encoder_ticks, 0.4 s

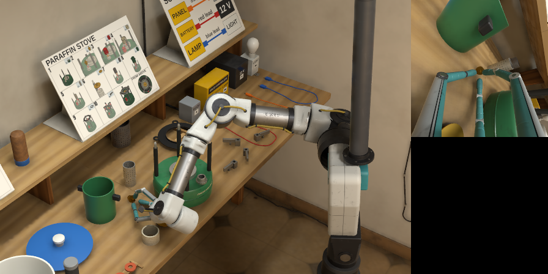R joints 108 -2 -131 81 -125 93 14, 708 -101 27, 67 -62 -40, -44 -77 46, 17, tips 0 -15 200, 13 8 199, -13 8 199. Torso joints 260. Base. Camera 250 1509 1534, 11 -80 -59, -99 -15 2
3274,2021,554,2967,627,3106,2209,17,0,-15,200,13,8,199,-13,8,199,260,0,0,2048

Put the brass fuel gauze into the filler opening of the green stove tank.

3249,2048,568,2951,587,3100,2188,18,0,-15,200,13,8,199,-13,8,199,261,0,0,2048
